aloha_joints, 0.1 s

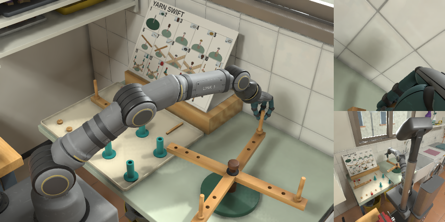R joints 25 51 14 51 -19 38 8, 683 -203 175, 6 -7 -100, 95 -31 8, 0, tips 13 31 104, 17 39 104, 3 48 106. Torso joints 579. Base. Camera -265 -717 991, 57 56 -61, 70 -72 0
[0.440, 0.893, 0.249, 0.883, -0.330, 0.665, 0.136, 0.00, 0.013, 0.031, 0.104, 0.017, 0.039, 0.104, 0.003, 0.048, 0.106, 0.579, 0.000, 0.000, 0.000]

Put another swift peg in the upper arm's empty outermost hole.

[0.438, 0.902, 0.240, 0.910, -0.334, 0.629, 0.145, 0.00, 0.012, 0.041, 0.101, 0.017, 0.035, 0.103, 0.004, 0.040, 0.103, 0.579, 0.000, 0.000, 0.000]
